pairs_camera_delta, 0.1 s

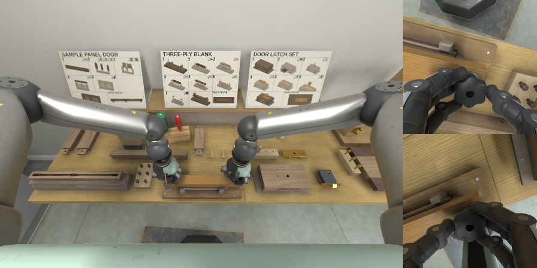R 144 186 698, 2 61 80, 95 23 -20, 37, tips 0 -28 145, 23 11 146, 0 27 146, -23 14 146. L -139 186 695, -1 61 79, -99 13 -11, 37, tips 0 28 145, 23 -12 146, 0 -27 145, -23 -16 146. Base. Head 0 52. Camera 1626, 0 -61 -79

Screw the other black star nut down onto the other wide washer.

R: position x=+0 y=+1 z=+2 rotation rx=-0.2 ry=-0.1 rz=-0.1 grip=-15 thumb thumb_x=+0 thumb_y=+10 thumb_z=-3 index index_x=+0 index_y=-4 index_z=-1 middle middle_x=+0 middle_y=-7 middle_z=-2 ring ring_x=+0 ring_y=-5 ring_z=-2 | L: position x=+1 y=-1 z=+2 rotation rx=-0.1 ry=+0.4 rz=-0.3 grip=-15 thumb thumb_x=+0 thumb_y=-14 thumb_z=-3 index index_x=+0 index_y=+1 index_z=+0 middle middle_x=+0 middle_y=+7 middle_z=-1 ring ring_x=+0 ring_y=+9 ring_z=-3 | base forward=+0 left=+0 turn_left=+0.0 | head pan=+0.1 tilt=+0.0
